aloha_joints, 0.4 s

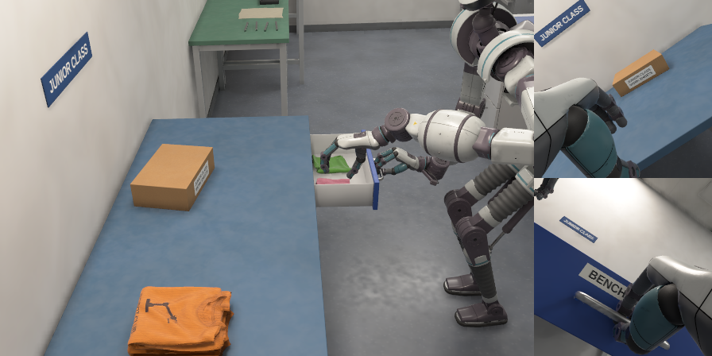R joints 17 32 -55 116 -102 -62 106, 478 -43 697, 91 1 -42, 42 0 91, 0, tips 21 43 152, 30 57 151, 7 56 151. L joints 73 85 -52 129 34 -45 61, 672 380 940, 34 -2 -94, -94 7 -34, 59, tips 21 -18 154, 30 -98 155, 6 -98 155. Torso joints 394. Base. Camera 835 2038 1892, 4 -86 -51, -100 -2 -4
[1.267, 1.486, -0.914, 2.246, 0.589, -0.791, 1.059, 0.50, 0.021, -0.018, 0.154, 0.030, -0.098, 0.155, 0.006, -0.098, 0.155, 0.302, 0.550, -0.954, 2.021, -1.783, -1.080, 1.847, 0.00, 0.021, 0.043, 0.152, 0.030, 0.057, 0.151, 0.007, 0.056, 0.151, 0.394, 0.000, 0.000, 0.000]

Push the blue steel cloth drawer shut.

[1.266, 1.488, -0.914, 2.247, 0.587, -0.789, 1.062, 0.49, 0.021, -0.018, 0.154, 0.030, -0.098, 0.155, 0.006, -0.098, 0.155, 0.357, 0.526, -0.920, 1.998, -1.724, -1.029, 1.829, 0.00, 0.024, 0.067, 0.143, 0.029, 0.051, 0.148, 0.006, 0.056, 0.150, 0.394, 0.000, 0.000, 0.000]
